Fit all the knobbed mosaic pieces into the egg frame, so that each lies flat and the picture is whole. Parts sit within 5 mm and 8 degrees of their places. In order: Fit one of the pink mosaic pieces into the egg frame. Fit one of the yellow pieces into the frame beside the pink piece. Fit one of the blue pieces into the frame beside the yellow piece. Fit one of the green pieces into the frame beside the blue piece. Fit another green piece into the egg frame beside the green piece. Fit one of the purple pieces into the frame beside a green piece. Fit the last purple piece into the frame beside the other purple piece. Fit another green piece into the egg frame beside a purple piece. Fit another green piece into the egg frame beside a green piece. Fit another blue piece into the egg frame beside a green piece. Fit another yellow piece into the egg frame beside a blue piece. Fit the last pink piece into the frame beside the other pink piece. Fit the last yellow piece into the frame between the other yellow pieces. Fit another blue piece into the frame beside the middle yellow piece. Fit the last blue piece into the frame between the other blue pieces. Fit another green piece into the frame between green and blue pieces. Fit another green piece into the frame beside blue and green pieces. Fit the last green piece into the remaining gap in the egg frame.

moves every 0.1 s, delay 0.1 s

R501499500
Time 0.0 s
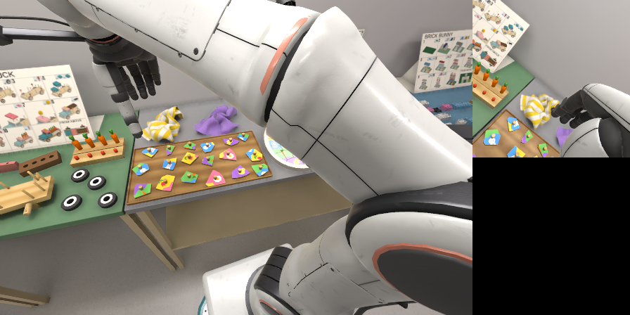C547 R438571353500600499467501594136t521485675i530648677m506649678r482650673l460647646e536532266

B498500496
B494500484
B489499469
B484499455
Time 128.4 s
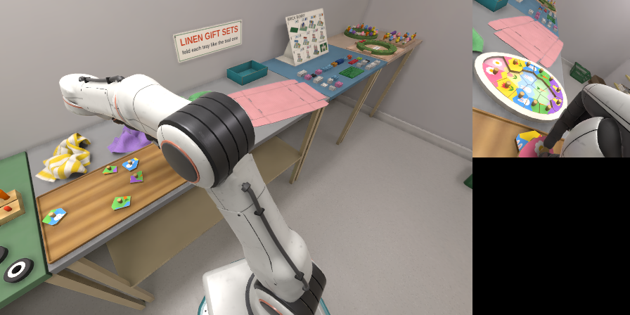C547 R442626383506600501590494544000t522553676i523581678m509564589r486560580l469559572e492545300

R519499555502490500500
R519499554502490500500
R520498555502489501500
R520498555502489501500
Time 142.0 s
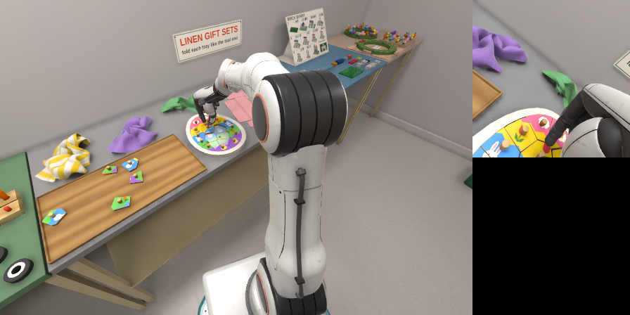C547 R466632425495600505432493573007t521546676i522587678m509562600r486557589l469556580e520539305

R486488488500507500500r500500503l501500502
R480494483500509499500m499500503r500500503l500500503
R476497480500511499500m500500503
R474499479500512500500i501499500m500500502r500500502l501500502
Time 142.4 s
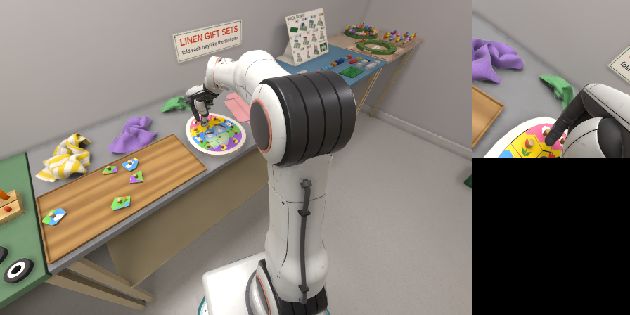C547 R458629418496600505442494582007t521546676i522587678m509562604r486558593l469556584e519537298

R475499480500511500500
R476499481500511500500
R477498481500511500500
R477499480500511500500
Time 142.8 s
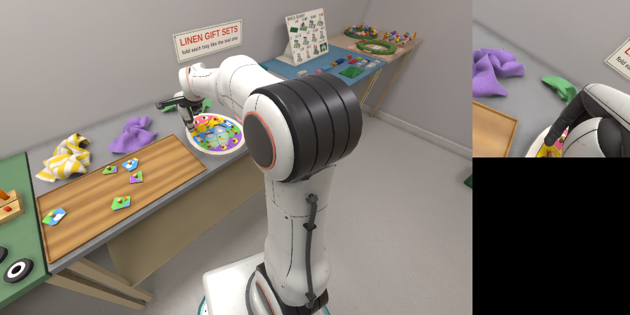C547 R447629410497600505457494590007t521546676i523587678m509561605r486558594l470556584e517535293

R475500479500512500500i499500500
R471499477500513500500
R469498476500515500500
R464498472500517500500
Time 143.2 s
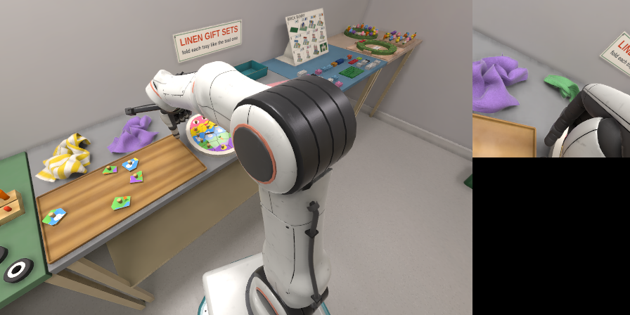C547 R435629400499600506476494597007t521546676i522587678m509561605r486558594l470556584e513535290

R461499469500518500500
R459500467500519500500
R457500466499520500500
R457501466499520500500
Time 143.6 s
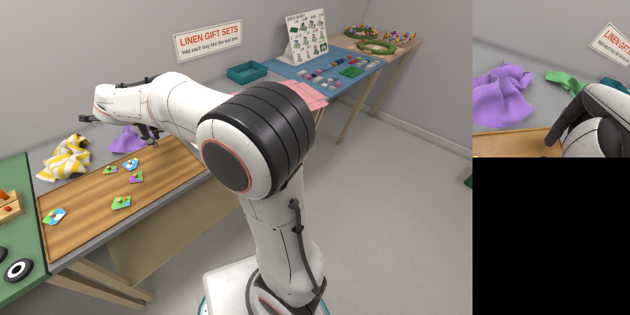C547 R417629386500600507505493600007t521546676i522587678m509561605r486558594l470556584e502538290

R459503467499519500500
R464507471499516500500
R472510477499513500500
R484510486498508500500
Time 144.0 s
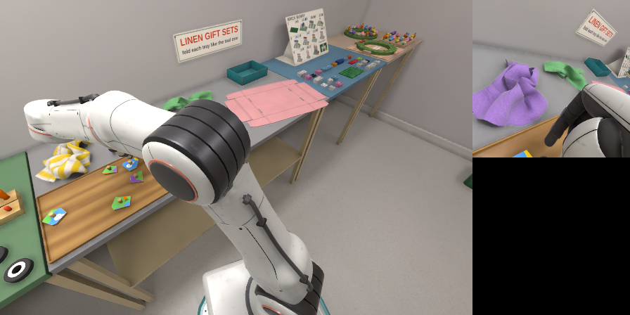C547 R402631373502600507530492595007t521546676i522587678m509561605r486558594l470556584e487545292

R492508492498504500500
R499504498
hold
hold
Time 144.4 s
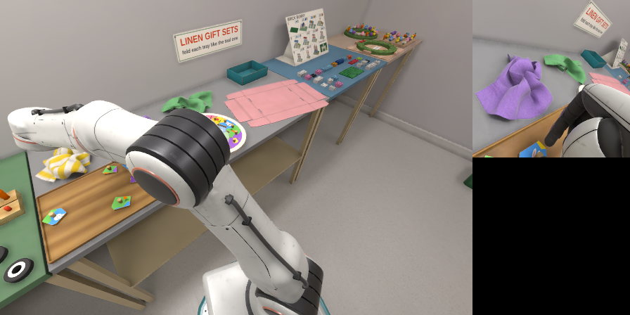C547 R399633371502600506533494594007t521546676i522587678m509561605r486558594l470556584e484547293

R501499499
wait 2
R501502500
R501504500
R501508500
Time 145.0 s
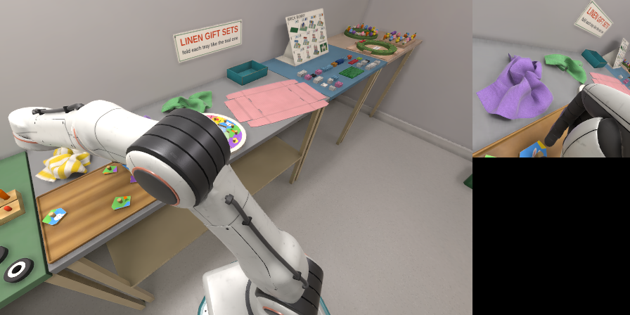C547 R399634371502600505533494594007t521546676i522587678m509561605r486558594l470556584e484547293

R501509499t501502500i501497500
R501508499t501504500i501495500
R501504500i501495500
R501501500t500503500i500495500
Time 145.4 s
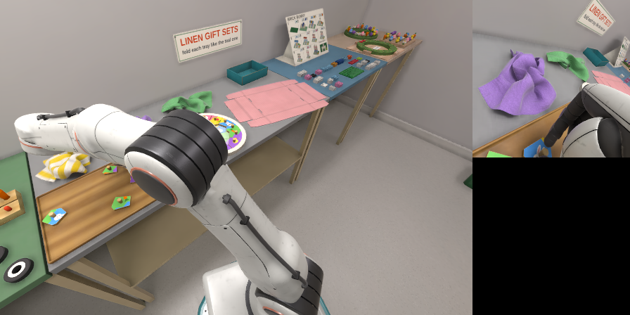C547 R399638371502600505533494594002t521549676i523583678m509561605r486558594l470556584e483548293

R501500500t500503500i500495500
Rt500499500i500499500
Rt500502499i500496498m500500499r500500499l500500499
Rt501506498i501493497m500500496r500500496l500500497
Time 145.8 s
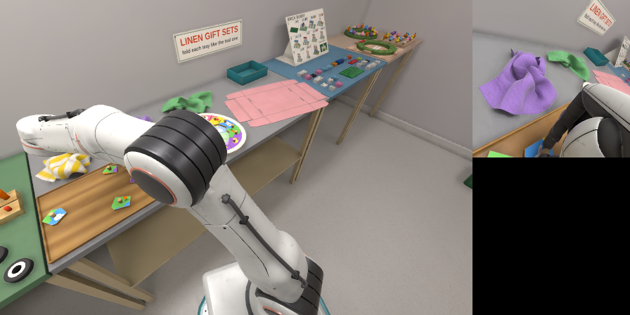C547 R399639371502600505533494594000t521549676i523581679m509561605r486558594l470556584e483548293

R501498499t501510497i501491497m500500495l500500496
R501493499m500500495r500500496
R502486499m500500495r500500496l501501496
R505479501m500500496r500500496
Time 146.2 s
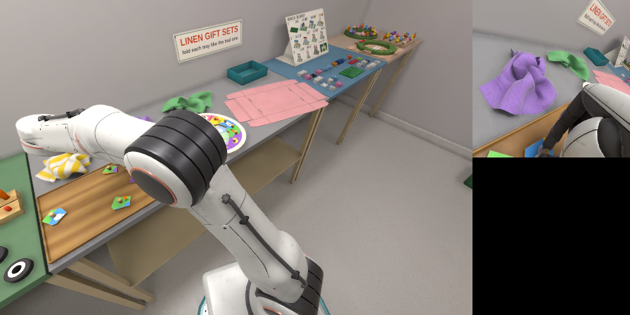C547 R399637371502600505533494594000t522551676i523579678m509562600r486557589l470556581e484547293

R509476504500498500500m500500496r500501496l501501497
R519478512500494500500m500500496r500501496l500501497
R531483519500490500500
R542490526500486500500m500500496r499501496l500501497
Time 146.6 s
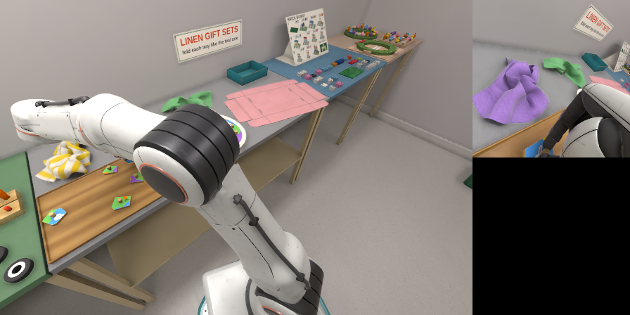C547 R405628375502600506527494596000t522551676i523579678m509562595r486558584l470558576e492542292

R550496530500484500500m500500496r499501496l500501497
R554499533500483501500
R553499532501483501500m500501497r500502498l500501498
R554499533501483500500
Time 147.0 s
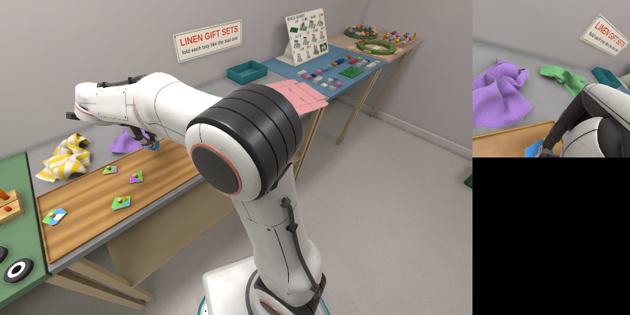C547 R422627387501600505506495600000t522551676i523579678m509562591r486559581l469559573e505537290

R553499532501483500500
R549499530501484500500
R546499528501486500500
R541499525501488500500
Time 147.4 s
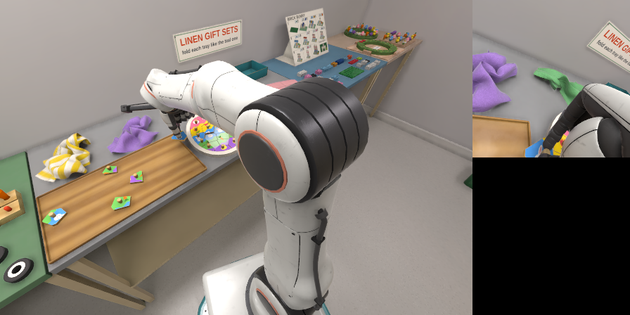C547 R447627403499600505477495597000t522551676i523579678m509563589r486560580l469559572e518534288

R538499523501488500500
R536499522501489500500
R534499521501490500500
R533499521500489500500
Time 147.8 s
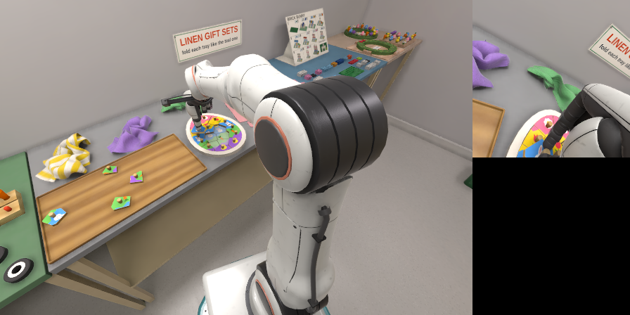C547 R462627414498600505460494592000t522551676i523579678m509563589r486560580l469559572e521534291

R534499521500489500500
R531503519500490500500
R527507516501491500500
R519511511501494500500
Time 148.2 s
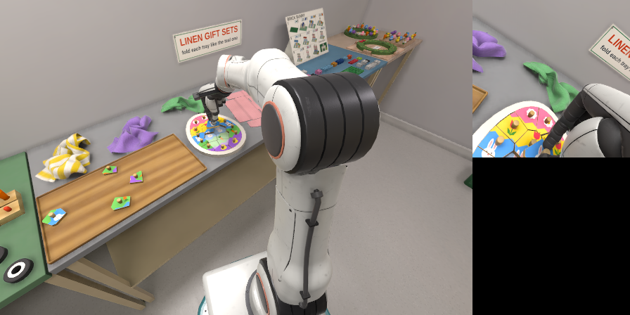C547 R474627422497600505448494585000t522551676i523579678m509563589r486560580l469559572e522536297

R510513505500497500500
R503512501
R502510499
R501505498501500500500
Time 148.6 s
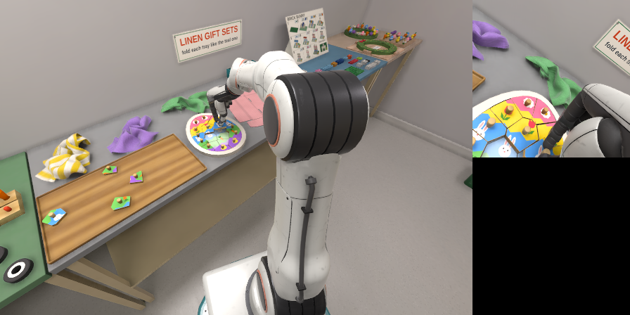C547 R479633425496600504443494582000t522551676i523579678m509563589r486560580l469559572e523537302

hold
hold
hold
hold
hold
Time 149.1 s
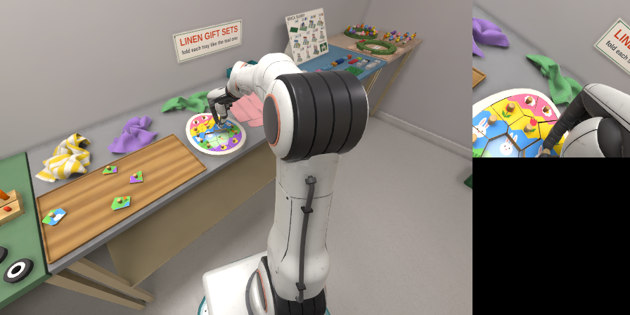C547 R479634425496600505443494582000t522551676i523579678m509563589r486560580l469559572e523537301

R500499499
hold
R500499498
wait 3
R500500500500499500500
R500500500500498500500
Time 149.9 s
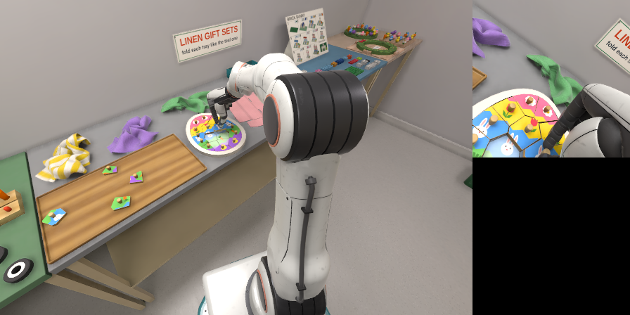C547 R479634425496600505443494582000t522551676i523579678m509563589r486560580l469559572e523537302

hold
R500500499500499500500
R500501499
R500503499
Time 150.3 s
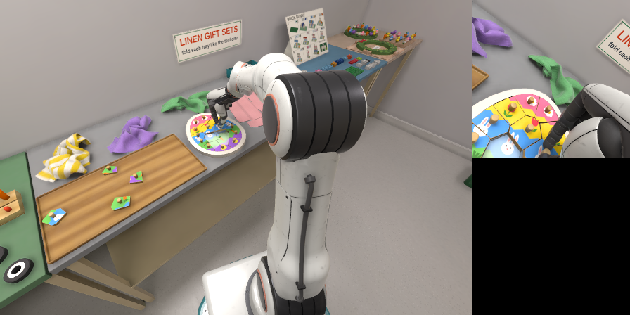C547 R479635425497600505441494580000t522551676i523579678m509563589r486560580l469559572e523538302

R501503500t500509498m500501500r499501499
R500503500
R500502499
R500502499
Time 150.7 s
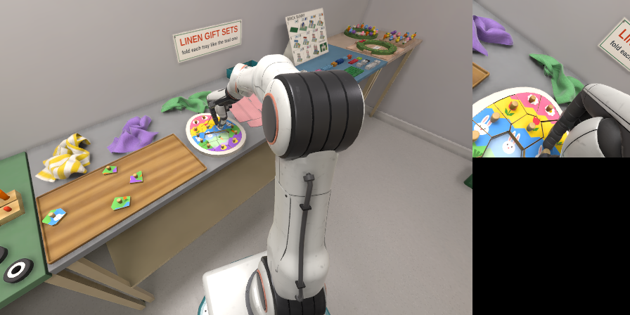C547 R479636425496600505441494580000t521551676i523579678m509564589r485561579l469560572e523538303

hold
hold
hold
R501499499500501500500t500504499i501496499
R501500499500502500500t501500500i500499500
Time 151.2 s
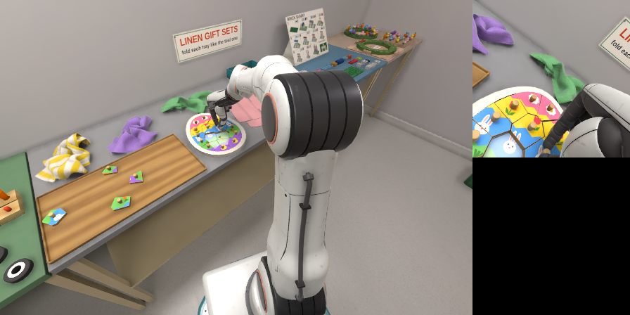C547 R479637425496600505441494581000t521551676i523579678m509564589r485561579l469560572e523538303

Rt500499500i500501500
Rt500498500i500501500
Rt500498500i500502500
Rt500497500i499503500
Rt500497500i499504500
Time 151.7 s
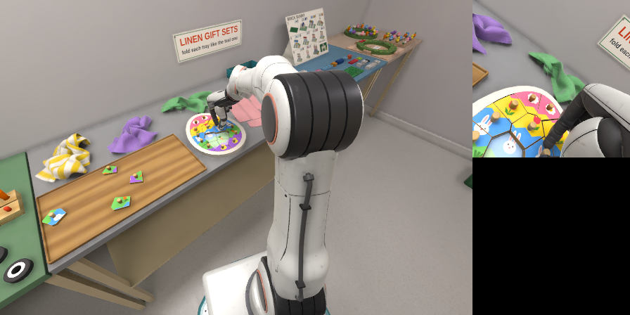C547 R479637425497600505442494581004t521548676i523581678m509564589r485561579l469560572e523538303

R500498499t500499500i499504500m500500503r500499502l500499502
R500495499m500498509r500497509l501497508
R500490499i500502500m500499506r501499507l500498505
R500485498t501500500i500501500m500498509r500499504l502496505
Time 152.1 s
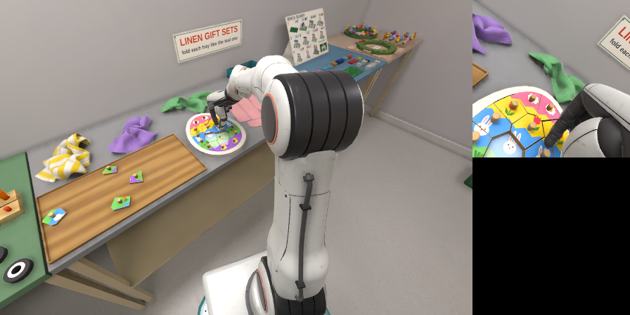C547 R479636425497600505442494581007t521547676i522586678m509563595r486558585l469557577e523538302

R498483496m500499507r500500503l501498504
R490484490500502500500m499499507
R482488483500504500500r500500503
R472493474500506500500m500500502r500500503l501500502
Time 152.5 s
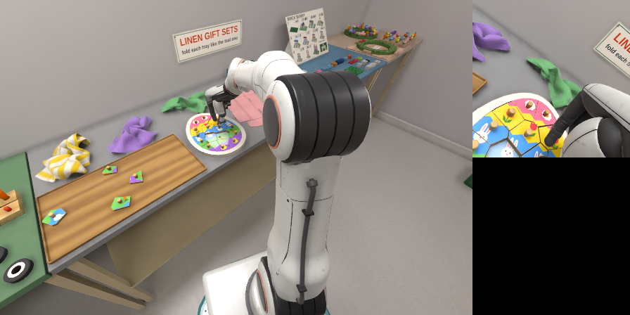C547 R476630422497600505444494583006t522547676i522587678m509562604r486558589l470555581e523536297

R467498469500507500500r500500503l501500502
R464499467500507500500m500500501l500500502
R465499468500507500500r500499502l500501502
R466499470500507500500
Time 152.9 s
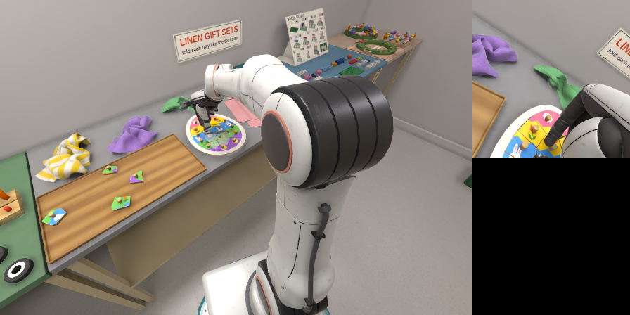C547 R462629409497600506453494588006t522547676i522587678m509561605r486558592l470555584e522534287

R466499470500507501500
R465499469499507501500
R465499468499508500500
R462500465499508500500
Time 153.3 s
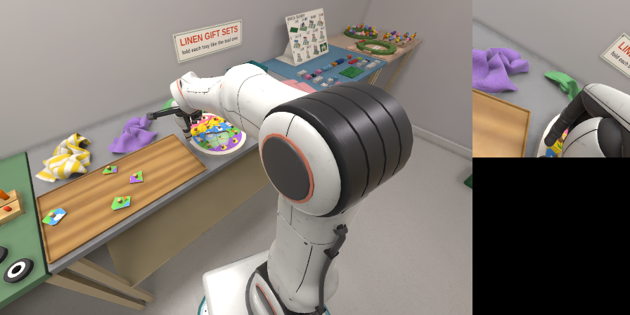C547 R446629396498600506463494593006t522547676i522587678m509561605r486557593l470556585e521533282

R460499464500508500500
R458499463500509501500
R458499463499509501500
R457500461499509500500
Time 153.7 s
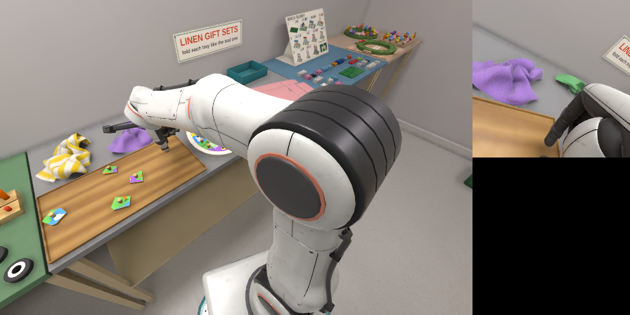C547 R429629379498600507476493597006t522547676i522587678m509561605r486557593l470556585e517533281

R456499461499509500500
R455500460499509501500
R456500461499509501500
R457500461499508500500
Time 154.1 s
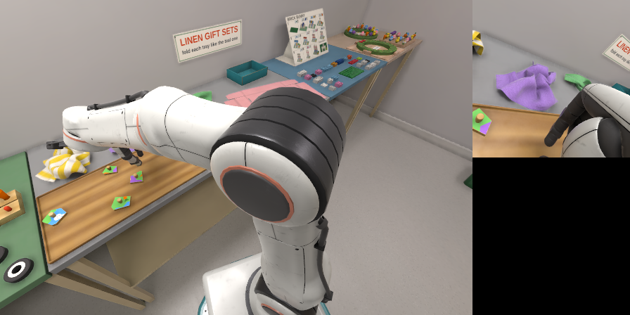C547 R409629362499600507490493599006t522547676i522587678m509561605r486557593l470556585e506536282

R456499461499508500500
R457500462499509500500
R457500461498509500500
R456500461498509501500
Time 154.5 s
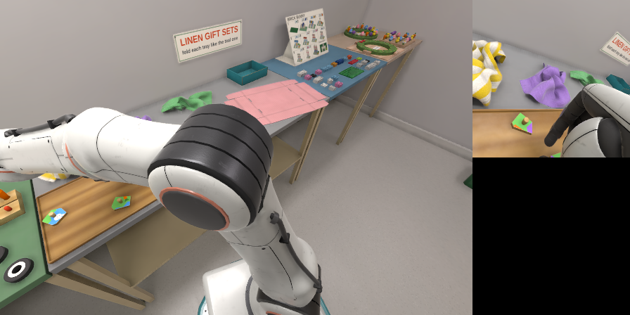C547 R390629345501600507504493600006t522547676i522587678m509561605r486557593l470556585e489542281

R456500462499508501500
R457501462499508500500
R459502463499508500500
R466507470499507500500
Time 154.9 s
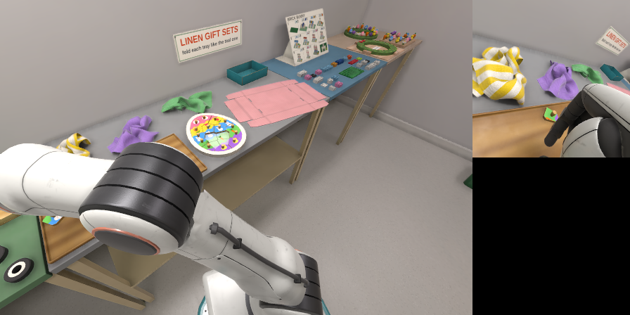C547 R371629327501600507518493598006t522547676i522587678m509561605r486557593l470556585e470555278

R473510477499505500500
R483510486498503501500
R492507494
R498503498499500501500
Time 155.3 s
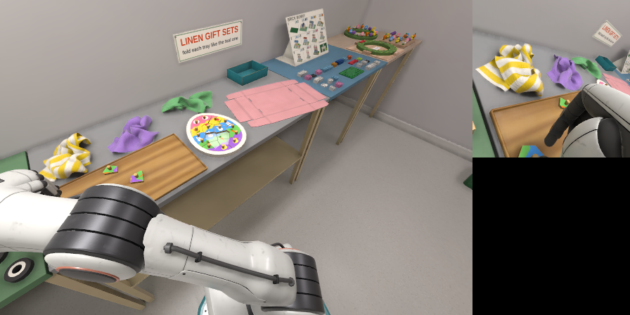C547 R361633318502600506525493597006t522547676i522587678m509561605r486557593l470556585e461565276

hold
hold
hold
hold
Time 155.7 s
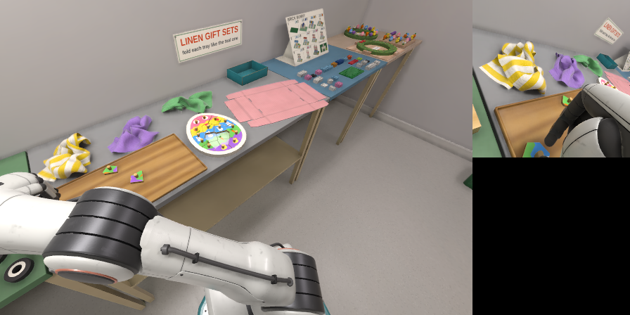C547 R361633317501600506525494597006t522547676i522587678m509561605r486557593l470556585e460565275

R501499501
R502499502
hold
hold
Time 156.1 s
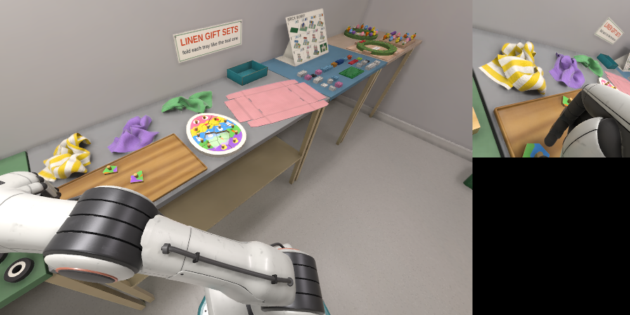C547 R361633318501600506525494597006t522547676i522587678m509561605r486557593l470556585e461564276

hold
R501502500
R500504500
R500508500
R501509500t500502500i500497500
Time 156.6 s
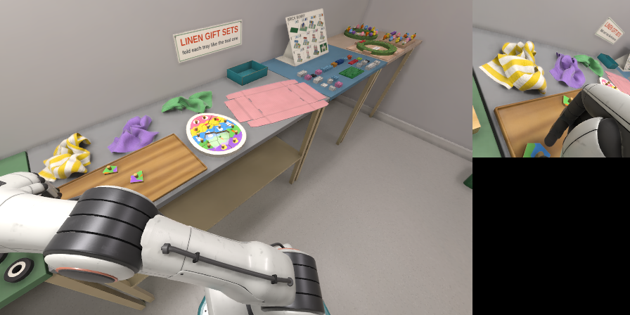C547 R360635318501600506525494597006t522547676i522587678m509561605r486557593l470556585e460565276

R502507500t499504500i500494500
R501504500
Rt500504500i501494500
R501501499t500504500i501494500
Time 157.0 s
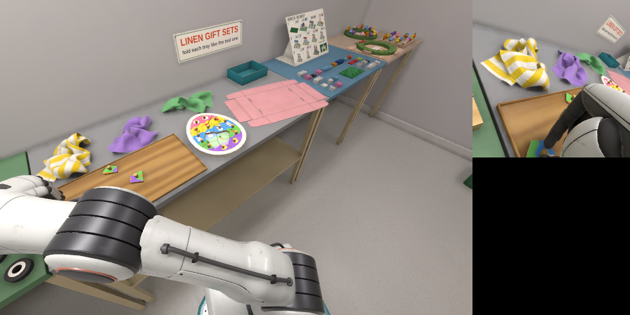C547 R361638318501600506525494597000t521550676i522582679m509561605r486557593l470556585e460565276

Rt501501500i501497499
Rt501505498i501493497m500500498r500500498l500500497
Rt501509497i501490496m500500495r500500496l501500496
R501498500r500500496l501501496
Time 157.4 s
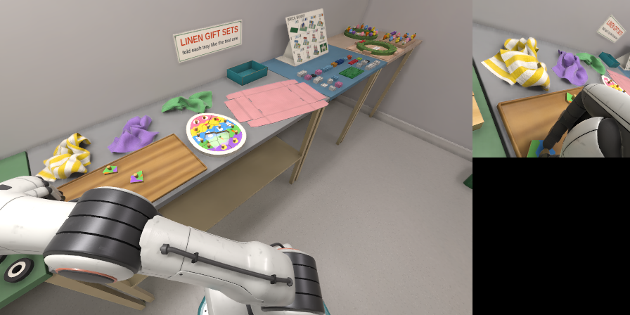C547 R361638318501600506525494597000t521550676i523580678m509562604r486557592l470556583e460565276

R501493500t501510497m500500495r500500496l501501496
R502486501m500500496r500500496l501501496
R504479502500499500500m500500496r500501496
R506475504500497500500i502490497m500500496r500501496l500501497
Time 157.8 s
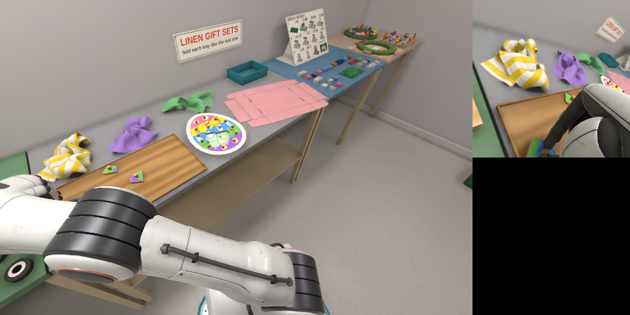C547 R361635318501600506525494597000t521551676i523579678m509562598r486557587l470557578e461564276

R513478510500493500500m500500496r500501496l500501497
R522484517500489500500m500500496r499501496l500501497
R530490524500485500500m500500496r499501496l500501497
R535495528501482500500m500501496r499501497
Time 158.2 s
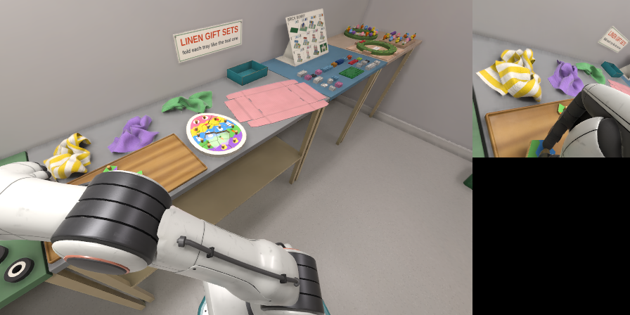C547 R367627324501600506512494599000t521551676i523579678m509562593r486558582l470558575e474551278

R539499530501480500500
R543499533500478500500m500502498r500502499l500501499
R546499535500477500500
R546499535500477501500
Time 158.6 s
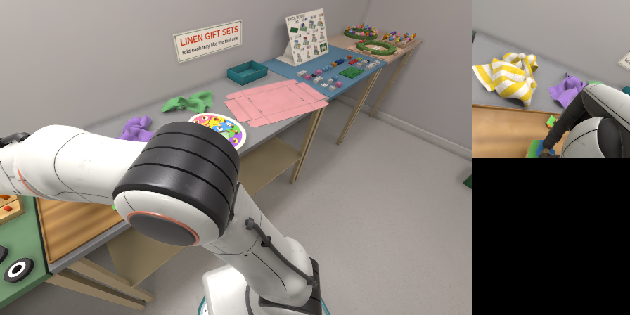C547 R384626338500600505480495598000t521551676i523579678m509564590r486560580l469559573e498538280

R545499534501477501500
R545499535501477500500
R541499532500479500500
R535499528500483500500
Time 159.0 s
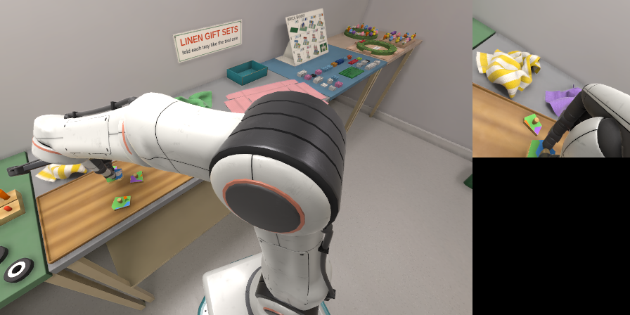C547 R402627353497600505447495585000t521551676i523579678m509564589r486560580l469560572e516533279

R531499524501485500500
R527499521501487500500
R524498519500488500500
R523499518500489500500
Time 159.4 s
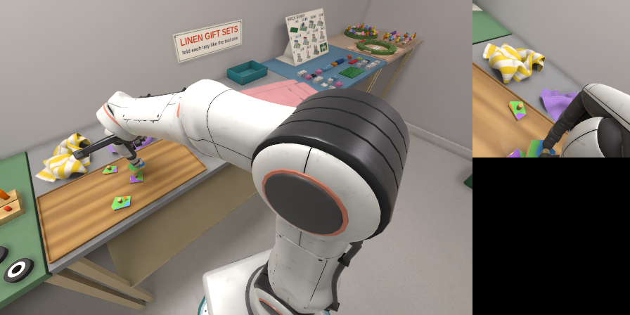C547 R415627363496600504430494571000t521551676i523579678m509564589r486560580l469560572e521533278

R523499518500489500500
R523499517500489500500
R524499518500488500500
R525500520500487500500
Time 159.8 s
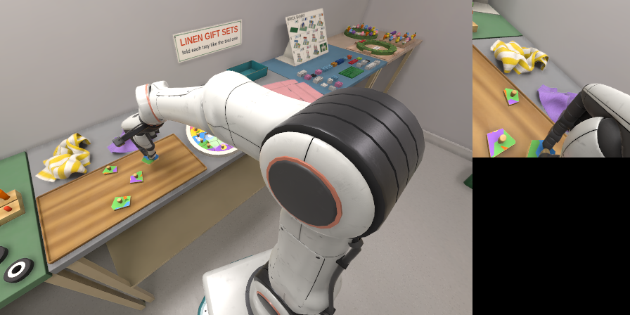C547 R424626371495600503419494558000t521551676i523579678m509564589r486560580l469560572e522533280

R528500522500485500500
R532500525500483500500
R535499528500481500500
R538500530500480499500
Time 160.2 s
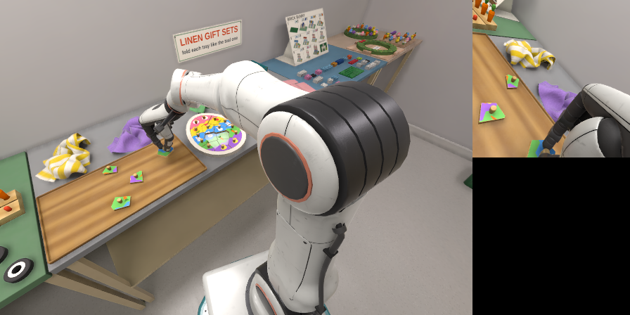C547 R436626382494600502407493537000t521551676i523579678m509564589r486560580l469560572e521534288

R542500533500478499500
R543500534499477499500
R544501535499477499500
R544501535499477499500
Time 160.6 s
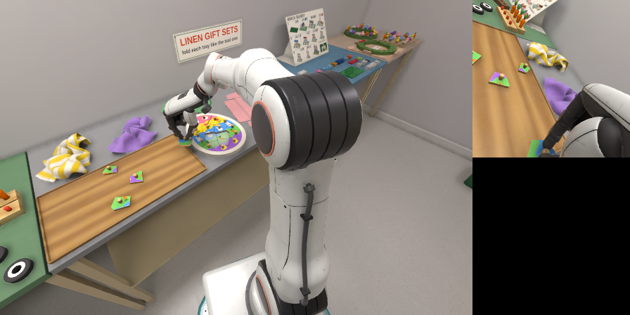C547 R454626397493600501400493504000t521551676i523579678m509564589r486560580l469560572e520539306

R541503532499479498500
R533507526499483498500
R523511518499487498500
R513514509499493498500
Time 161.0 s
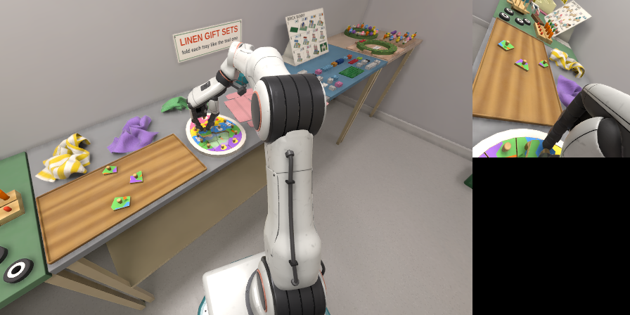C547 R469628410493600499403492475000t521551676i523579678m509564589r486560580l469560572e521550324

R506514503500497498500
R502511500
R500506499
R500502499t502509498r499501499
